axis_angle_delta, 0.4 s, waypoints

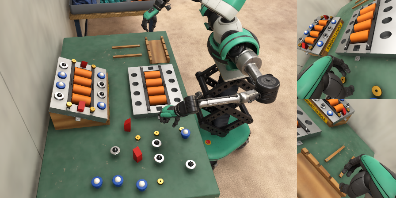R 463 -280 140, 0 0 -100, 97 25 0, 24, tips 15 27 124, 24 66 125, 6 66 126, -10 40 66, -21 39 59. L 457 465 64, 1 1 -100, -71 70 0, 33, tips 15 -23 124, 24 -70 125, 6 -71 125, -10 -40 66, -22 -40 59. Base. Camera 657 1311 1061, -8 -71 -70, -99 12 0

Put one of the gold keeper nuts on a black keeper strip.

right position: 0.0 0.0 0.0; rotation: 0.59 -0.05 -0.80 0.7; gripper: 2.3; thumb: 0.0 0.0 0.0; index: 0.0 0.0 0.0; middle: 0.0 0.0 0.0; ring: 0.0 0.0 0.0; little: 0.0 0.0 0.0
left position: -3.9 0.0 -0.8; rotation: 0.00 0.01 1.00 28.7; gripper: 3.2; index: 0.0 0.0 0.0; middle: 0.0 0.0 0.0; ring: 0.0 0.0 0.0; little: 0.0 0.0 0.0
base: 0.0 0.0 0.0
